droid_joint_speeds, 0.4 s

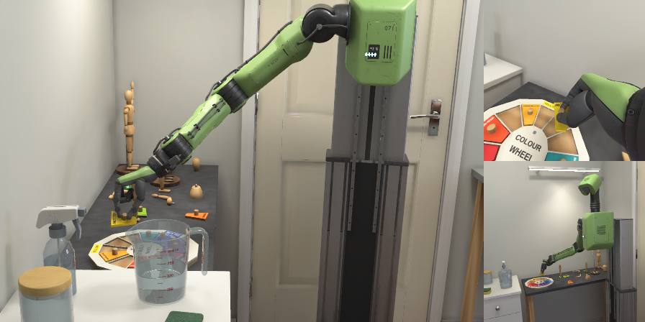R joints -7 50 69 -38 99, 421 -643 97, 37 -10 -92, 23 -95 20, 3, tips 16 33 124, 16 57 125, 6 45 63, -10 43 56. Torso joints 847. Base. Camera 1840 -109 651, -95 -15 -26, -16 99 2

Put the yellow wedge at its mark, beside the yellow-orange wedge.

[0.40, -0.19, -0.64, 0.53, 0.56, 1.00, 0.000, 0.000, 0.000, 0.000, 0.000, 0.000, 0.000, 0.000, 0.000, 0.000, 0.000, 0.000, 0.000, 0.000, 0.000, 0.000]
